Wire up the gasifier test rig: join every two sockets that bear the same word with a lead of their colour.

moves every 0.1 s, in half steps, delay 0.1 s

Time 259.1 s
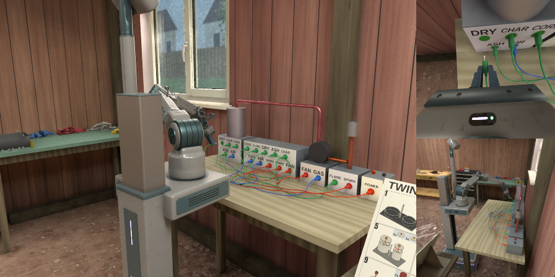C512 R505614728539586533565500424012e443536637

R531502524
R525502519
R521500517
R520500515500502500500
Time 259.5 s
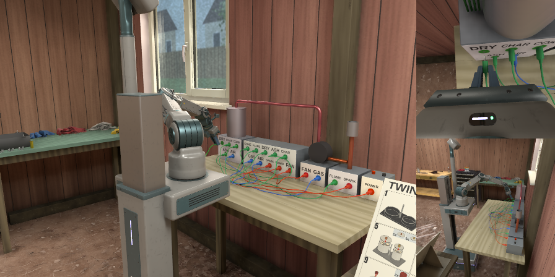C512 R512614733539586533565500424012e449539640

R520500515502502499500
R520500515503500498500
R521498517505500496500
R523498520
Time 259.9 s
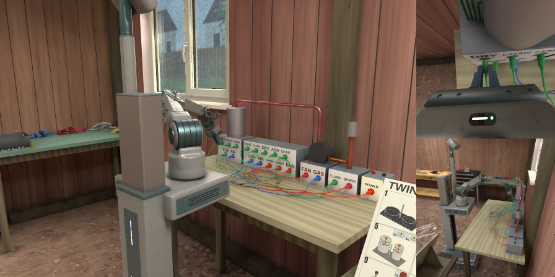C512 R514614735539586533565500424012e452541641

R522500518503500495500
R524500517506498495500
R524500517
hold
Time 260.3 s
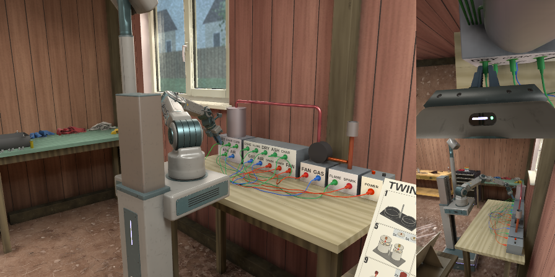C512 R515614736540585533565500424012e453542642

hold
R522500516
hold
R522500515
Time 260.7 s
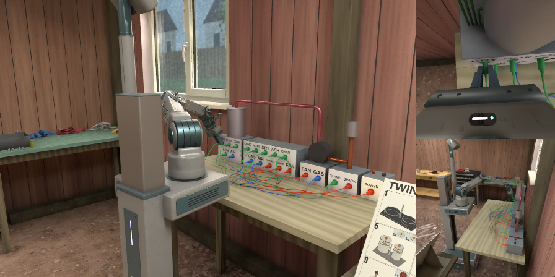C512 R516614736539586534565500424012e453542642

hold
hold
R516500510503500498500
R509500505502500499500
R506500501500500500500
